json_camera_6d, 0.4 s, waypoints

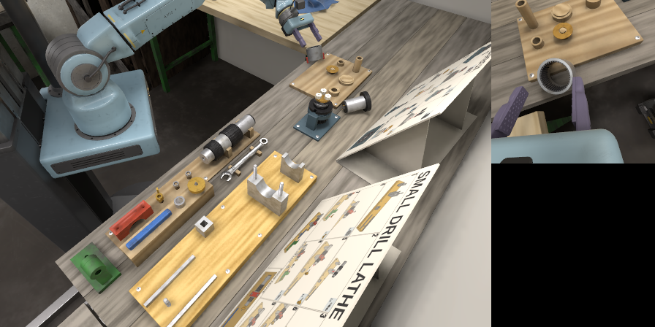R 196 -407 1052, 49 87 -6, -80 43 -43, 65. Base. Camera 636, -2 -62 -78
{"arm": {"position": [0.196, -0.407, 1.052], "rotation": [0.344, -0.260, -0.902, -0.798, 0.426, -0.427], "gripper": 0.065}, "base": [0.000, 0.000, 0.000]}

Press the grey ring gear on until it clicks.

{"arm": {"position": [0.214, -0.375, 1.048], "rotation": [0.341, -0.277, -0.899, -0.799, 0.418, -0.432], "gripper": 0.065}, "base": [0.000, 0.000, 0.000]}
